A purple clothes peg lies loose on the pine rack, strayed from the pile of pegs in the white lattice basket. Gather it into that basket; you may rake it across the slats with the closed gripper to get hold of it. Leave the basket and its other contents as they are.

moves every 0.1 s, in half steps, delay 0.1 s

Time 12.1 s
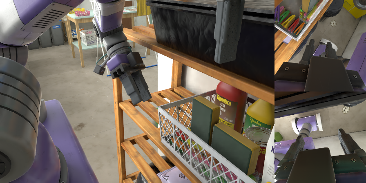C526 R535525308500600500546500411094e467457277 L501574386537576447440477423032e482492352

L487500506504502507540
L496500501501502502540
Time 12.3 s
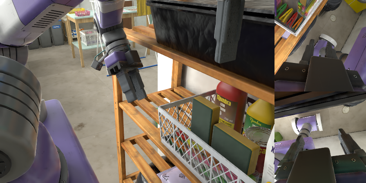C526 R535525308500600500546500411094e467457277 L498574387532579448440475424032e482492351

L500500500500500500540
L500500500500500500538
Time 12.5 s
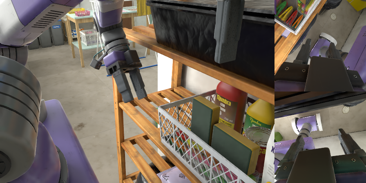C526 R535525308500600500546500411094e467457277 L497574387531580449439475424056e482492351

hold
hold
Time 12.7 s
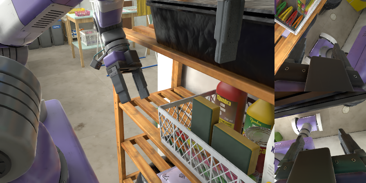C526 R535525308500600500546500411094e467457277 L497574387531580449440475424072e482492351

hold
hold
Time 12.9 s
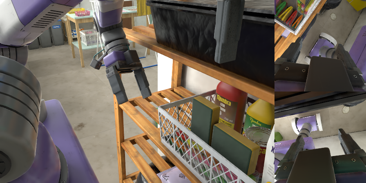C526 R535525308500600500546500411094e467457277 L497574387531580449439475424094e482492351

hold
hold
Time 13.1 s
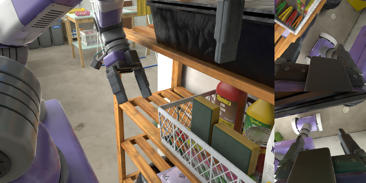C526 R535525308500600500546500411094e467457277 L497574387531580449439475425094e482492351

hold
hold
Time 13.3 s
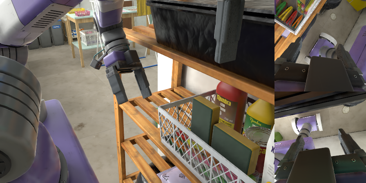C526 R535525308500600500546500411094e467457277 L497574387531580449439475425094e482492351

hold
hold
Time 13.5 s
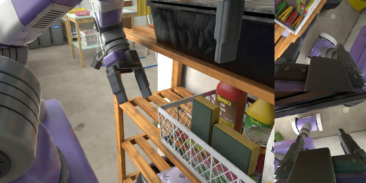C526 R535525308500600500546500411094e467457277 L497574387531580449439475425094e482492351

hold
hold
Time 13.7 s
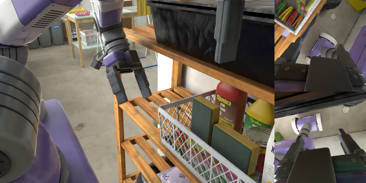C526 R535525308500600500546500411094e467457277 L497574387531580449439475425094e482492351

done
